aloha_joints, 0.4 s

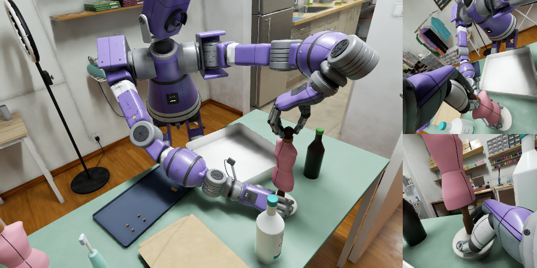R joints 81 -11 -75 40 128 -15 -30, 544 297 27, -20 79 -58, 87 41 26, 60, tips 23 11 124, 21 86 125, 4 87 125, -10 89 121. L joints 129 41 -82 45 123 -115 -101, 546 296 294, 1 -1 -100, 47 88 0, 22, tips 21 -28 125, 21 -64 126, 4 -66 126, -12 -60 122. Torso joints 378. Base. Camera 1062 21 661, -83 7 -55, 14 99 -9
[2.244, 0.709, -1.432, 0.784, 2.142, -2.012, -1.766, 0.23, 0.021, -0.028, 0.125, 0.021, -0.064, 0.126, 0.004, -0.066, 0.126, -0.012, -0.060, 0.122, 1.417, -0.190, -1.310, 0.700, 2.240, -0.266, -0.527, 0.63, 0.023, 0.011, 0.124, 0.021, 0.086, 0.125, 0.004, 0.087, 0.125, -0.010, 0.089, 0.121, 0.378, 0.000, 0.000, 0.000]

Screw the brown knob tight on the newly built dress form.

[2.246, 0.701, -1.435, 0.769, 2.136, -2.018, -1.771, 0.34, 0.016, -0.023, 0.125, 0.021, -0.070, 0.126, 0.004, -0.070, 0.126, -0.012, -0.070, 0.122, 1.407, -0.208, -1.294, 0.661, 2.242, -0.291, -0.554, 0.66, 0.015, 0.008, 0.124, 0.021, 0.085, 0.125, 0.004, 0.086, 0.125, -0.013, 0.087, 0.122, 0.378, 0.000, 0.000, 0.000]
